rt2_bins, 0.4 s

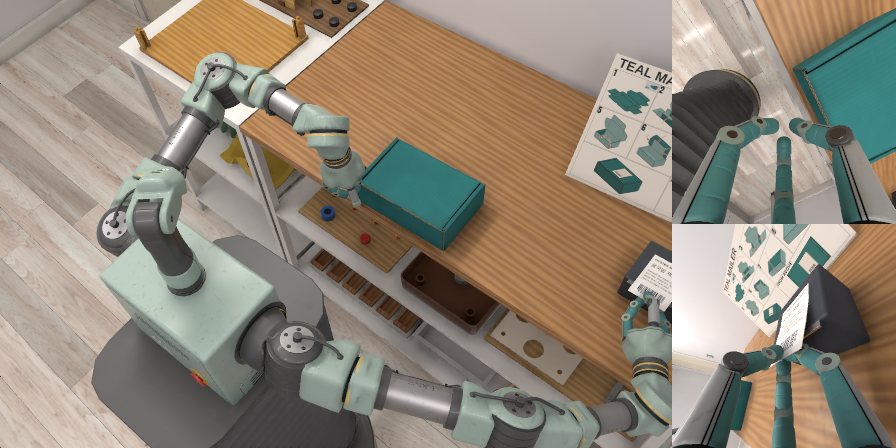R 594 -623 83, 89 42 -17, -15 -8 -99, 0, tips 0 -9 146, 6 3 146, -5 2 147. L 441 -6 134, 14 0 -99, 99 0 14, 15, tips 0 16 147, 13 -8 147, -14 -8 146. Base. Camera -184 -657 1346, 37 43 -83, 63 -77 -12

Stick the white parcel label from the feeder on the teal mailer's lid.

0 122 129 171 128 128 128 252 128 128 128 128 128 128 128 128 128 128 128 128 128 128 128 227 128 128 128 128 128 128 128 128 128 128 128 128
